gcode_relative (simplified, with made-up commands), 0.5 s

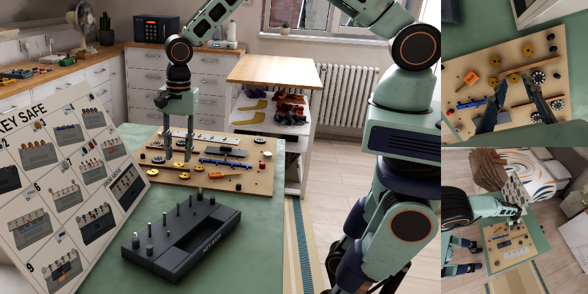R 563 173 52, 0 0 -100, 98 20 0, 41. Base. Camera 120 995 476, 33 -86 -40, -92 -38 5

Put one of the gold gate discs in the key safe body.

G91 G1 X0.0 Y-0.6 Z-17.7
